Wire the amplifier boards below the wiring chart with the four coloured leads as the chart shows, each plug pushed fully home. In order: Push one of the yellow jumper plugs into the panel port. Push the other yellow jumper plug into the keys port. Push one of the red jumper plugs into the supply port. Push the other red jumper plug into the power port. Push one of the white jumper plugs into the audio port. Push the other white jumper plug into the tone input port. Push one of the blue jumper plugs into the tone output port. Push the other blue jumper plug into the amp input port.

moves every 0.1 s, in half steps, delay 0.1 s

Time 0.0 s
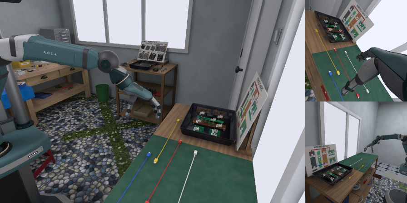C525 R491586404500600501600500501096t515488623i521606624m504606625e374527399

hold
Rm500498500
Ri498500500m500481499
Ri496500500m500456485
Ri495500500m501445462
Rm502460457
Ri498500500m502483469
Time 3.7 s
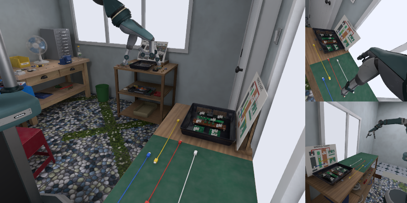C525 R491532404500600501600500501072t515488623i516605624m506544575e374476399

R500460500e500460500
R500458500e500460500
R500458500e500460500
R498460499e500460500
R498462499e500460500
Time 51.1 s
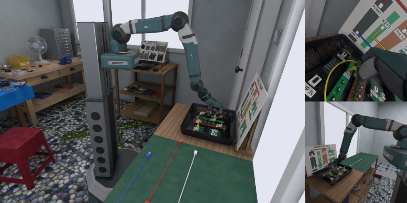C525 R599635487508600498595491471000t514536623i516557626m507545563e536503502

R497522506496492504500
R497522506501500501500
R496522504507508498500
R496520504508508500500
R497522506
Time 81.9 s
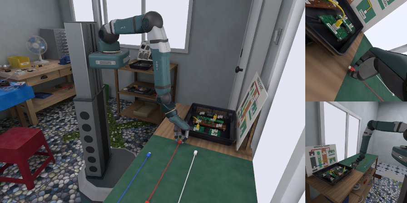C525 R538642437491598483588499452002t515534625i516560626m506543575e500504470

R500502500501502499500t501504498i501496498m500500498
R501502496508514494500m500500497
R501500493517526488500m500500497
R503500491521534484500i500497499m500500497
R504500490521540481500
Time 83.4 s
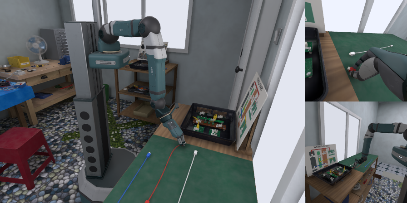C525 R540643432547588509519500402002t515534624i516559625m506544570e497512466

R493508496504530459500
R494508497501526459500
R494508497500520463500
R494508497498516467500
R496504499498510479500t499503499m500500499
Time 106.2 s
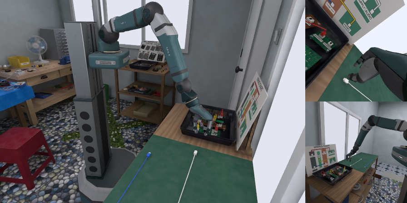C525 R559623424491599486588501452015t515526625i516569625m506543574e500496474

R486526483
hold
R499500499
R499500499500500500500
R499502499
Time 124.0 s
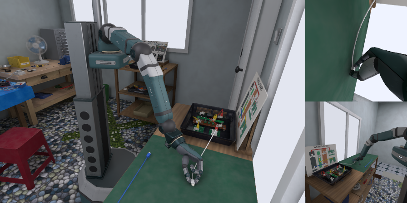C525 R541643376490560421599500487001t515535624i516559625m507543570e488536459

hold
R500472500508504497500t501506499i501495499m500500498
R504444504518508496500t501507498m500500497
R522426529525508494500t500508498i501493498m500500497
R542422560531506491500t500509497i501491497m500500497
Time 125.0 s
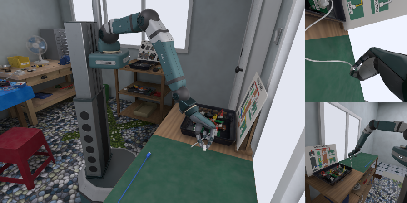C525 R560617405492587452598497479000t515536624i516559625m507544564e498499469

R576484611531508488500
R575496612530510487500
R576496611528510488500
R576496614530510490500
R576500614530512493500
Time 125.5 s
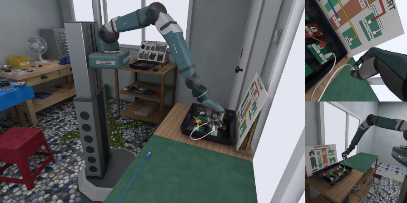C525 R577615432498597475595495470000t515536624i516559625m507545563e505495480

R575506612527510493500
R575514612524510493500
R573526611521508493500
R569542607518504493500
R560550590515502493500
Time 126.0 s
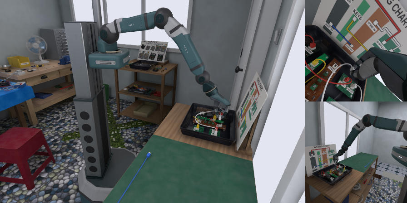C525 R599621466503600500592497461000t515536624i516559625m507545563e516502496

R547554572511502494500
R529550542
R514542514
R504530501t502511496i501488496
R499520496500502497500t502507498i501493498m500501499
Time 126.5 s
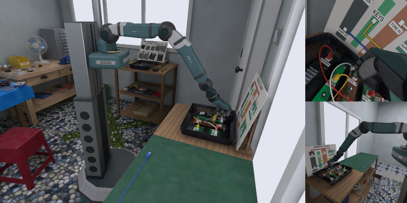C525 R606632476505600505592498460000t515536624i516559625m507545563e519514500

R496510490t502505498i501494498m500501500
R493502487500502500500t501506498i501494498m500500501
R493498487500502500500
R496496487500502500500
R496496487500502500500
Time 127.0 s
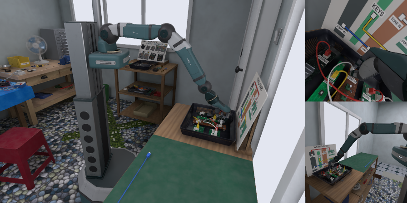C525 R605634473506600505591497458002t515535624i516559625m507545564e519516499

R496496487500502500500
R496490490
R496486493
R491488486500502500500
R487490479500504500500
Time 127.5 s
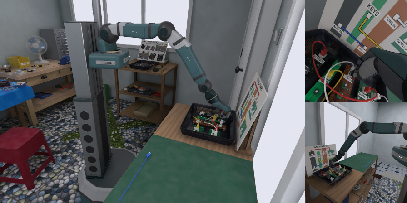C525 R604632471506600505590497457002t516535624i516559625m507545564e518514498

R490494485
hold
hold
hold
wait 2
R499500499
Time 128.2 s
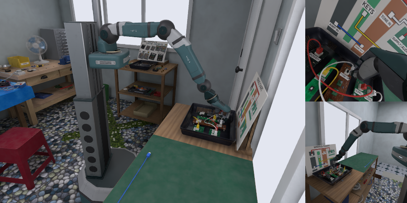C525 R602631468506600505589497455002t515535624i516559625m507545564e518513496

hold
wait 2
R503502511t500505498i501495498m500500501
R507504518503500500500t500505499
R506506514t500504499m500499502
R503508506i500496499
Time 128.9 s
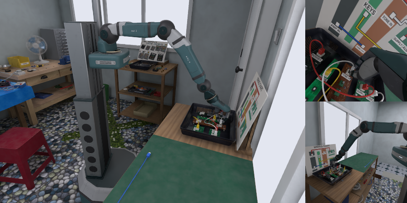C525 R603631470506600506589497455002t515535624i516559625m507545564e518513497

R501508499m500500502
R500506497
R497504494501502499500t500504499m499500502
R496502493
R497502494
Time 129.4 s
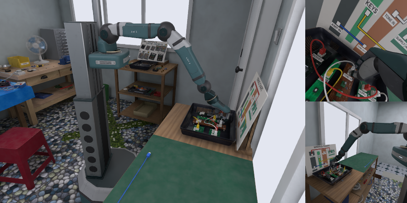C525 R603633470507600506589497454002t515535624i516559625m506544567e518515497

R500502497500500500500t500505499i501495499
Rt500504499i501496499
hold
Rt500508498i501493498
R499506499t501517494i502484494
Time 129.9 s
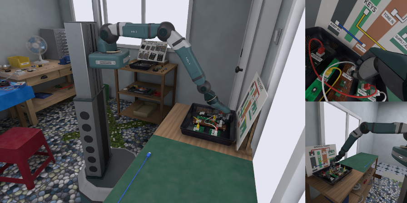C525 R602633469507600506589497454001t515535624i516559625m506544568e518515497

R499512501t503527488i505474487m500500499
R499516501t505536481i507465480m500500497
R497516503t505535482
R497518503m500500497
R497518503m500501498
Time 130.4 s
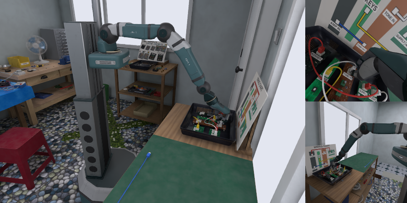C525 R602634469507600506589496454000t514537624i516558625m506544565e518516497

R497520503
R497518503
R496518504
R497520506
R497522506
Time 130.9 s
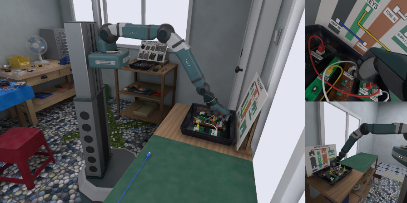C525 R602635469508600506589496454000t514538624i516558625m506545563e518517497

hold
R497522506
hold
hold
R500508503t505527488i505473487m500500499
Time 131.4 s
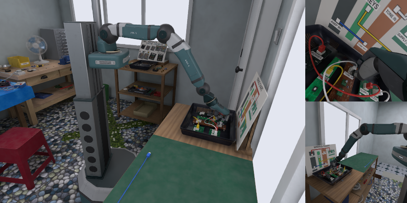C525 R602635469508600506589496454000t513538624i516558625m506545563e518518497

R497512506t502510497i502490497m500500499
Rt500499500i500501500m500500501
Rt501497500i500503500m500500501
R499510504t500494500i499503499
R497498503t501487500i499508499m500499504
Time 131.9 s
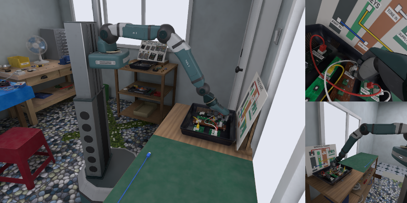C525 R602637470507600506589497454003t513535624i516562625m506545564e518518497

R499474501t502489501i499509500m500500504
R497450500t502494500m500499507
R483426492497498500500i500500501m500500504
R460418481493496501500
R429442464489496503500i500497500m500500502
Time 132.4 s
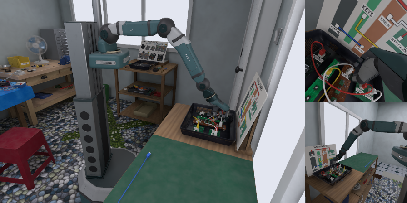C525 R599624469507600504589496455017t515525624i515571626m506544570e516502496

R400476450486494506500t500500501m500500502
R388494446483494509500m500500502
R386496445482496507500m500500502
R385498443482496507500m500500502
R383498442483498509500
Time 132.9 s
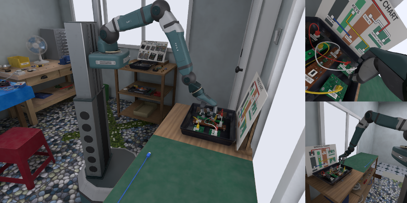C525 R575619457503600491591494459016t515525625i515569625m506544573e509490489

R385498440483498509500
R385500440482500510500
R385500440483500512500
R383498442485502513500
R383498442485502513500
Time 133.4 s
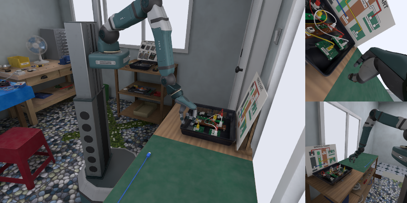C525 R544618441496597475592494462016t515525625i515569625m506544574e498484478

R385500440485504513500
R385504440485504513500
R388512443483504514500
R402536452485504513500
R419558460485502510500
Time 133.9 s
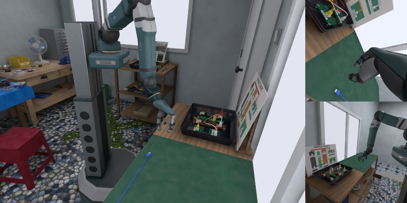C525 R511619424483590460591499459016t515525625i515569625m506544574e483485464

R443560472487500507500
R466546483492500506500
R483524492
hold
R499500499
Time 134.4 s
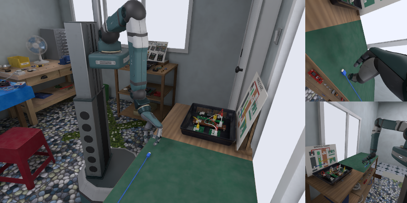C525 R500631418478586453591501459016t515525625i515569625m506544574e480495457

hold
hold
hold
R497514489501504499500
R496530479503508497500
R494540475504510496500
